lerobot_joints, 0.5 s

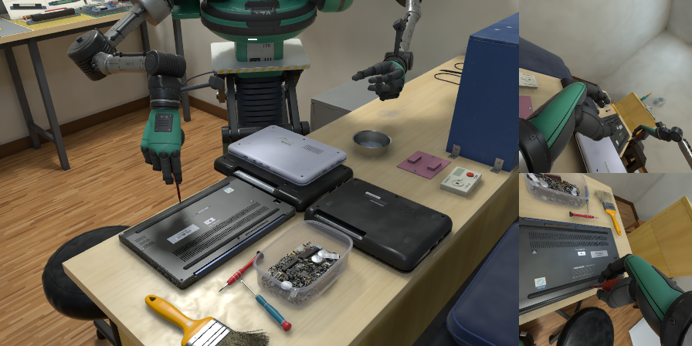R joints 48 50 -45 107 39 -83 45, 530 -235 89, -16 -4 -99, 98 -9 -15, 10, tips 16 32 124, 24 58 125, 7 56 125, -10 43 56, -22 42 51. L joints -66 59 31 138 41 22 95, 363 211 207, 37 -93 -2, -93 -36 -3, 42, tips 15 -18 124, 23 -75 126, 6 -75 125, -10 -40 66, -21 -39 60. Torso joints 228. Base. Camera 1373 -137 584, -85 8 -51, 11 99 -2
{"right_j1.pos": 47.9, "right_j2.pos": 49.6, "right_j3.pos": -44.6, "right_j4.pos": 106.9, "right_j5.pos": 39.4, "right_j6.pos": -83.2, "right_j7.pos": 45.4, "right_grip.pos": 10, "right_thumb_x.pos": 16.0, "right_thumb_y.pos": 32.5, "right_thumb_z.pos": 124.3, "right_index_x.pos": 24.2, "right_index_y.pos": 58.1, "right_index_z.pos": 125.4, "right_middle_x.pos": 6.7, "right_middle_y.pos": 56.1, "right_middle_z.pos": 124.6, "right_ring_x.pos": -9.8, "right_ring_y.pos": 43.5, "right_ring_z.pos": 55.8, "right_little_x.pos": -21.6, "right_little_y.pos": 42.3, "right_little_z.pos": 50.5, "left_j1.pos": -66.2, "left_j2.pos": 58.6, "left_j3.pos": 31.3, "left_j4.pos": 137.5, "left_j5.pos": 41.1, "left_j6.pos": 22.2, "left_j7.pos": 94.8, "left_grip.pos": 44, "left_thumb_x.pos": 14.5, "left_thumb_y.pos": -18.1, "left_thumb_z.pos": 124.5, "left_index_x.pos": 23.2, "left_index_y.pos": -74.8, "left_index_z.pos": 125.6, "left_middle_x.pos": 5.9, "left_middle_y.pos": -74.9, "left_middle_z.pos": 125.4, "left_ring_x.pos": -10.2, "left_ring_y.pos": -40.4, "left_ring_z.pos": 66.1, "left_little_x.pos": -21.4, "left_little_y.pos": -38.8, "left_little_z.pos": 59.6, "t1.pos": 228.0, "forward.pos": 0.0, "left.pos": 0.0, "turn_left.pos": 0.0}

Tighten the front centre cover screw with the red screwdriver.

{"right_j1.pos": 48.8, "right_j2.pos": 41.4, "right_j3.pos": -44.5, "right_j4.pos": 104.0, "right_j5.pos": 28.7, "right_j6.pos": -100.8, "right_j7.pos": 72.5, "right_grip.pos": 1, "right_thumb_x.pos": 18.0, "right_thumb_y.pos": 48.9, "right_thumb_z.pos": 119.1, "right_index_x.pos": 21.9, "right_index_y.pos": 48.6, "right_index_z.pos": 121.3, "right_middle_x.pos": 6.3, "right_middle_y.pos": 52.7, "right_middle_z.pos": 123.6, "right_ring_x.pos": -9.9, "right_ring_y.pos": 43.6, "right_ring_z.pos": 55.7, "right_little_x.pos": -21.2, "right_little_y.pos": 42.4, "right_little_z.pos": 50.5, "left_j1.pos": -66.1, "left_j2.pos": 58.6, "left_j3.pos": 31.3, "left_j4.pos": 137.6, "left_j5.pos": 41.1, "left_j6.pos": 22.1, "left_j7.pos": 94.8, "left_grip.pos": 44, "left_thumb_x.pos": 14.6, "left_thumb_y.pos": -18.2, "left_thumb_z.pos": 124.5, "left_index_x.pos": 23.2, "left_index_y.pos": -74.9, "left_index_z.pos": 125.5, "left_middle_x.pos": 5.9, "left_middle_y.pos": -75.0, "left_middle_z.pos": 125.4, "left_ring_x.pos": -10.2, "left_ring_y.pos": -40.5, "left_ring_z.pos": 65.6, "left_little_x.pos": -21.1, "left_little_y.pos": -38.8, "left_little_z.pos": 59.6, "t1.pos": 227.8, "forward.pos": 0.0, "left.pos": 0.0, "turn_left.pos": 0.0}
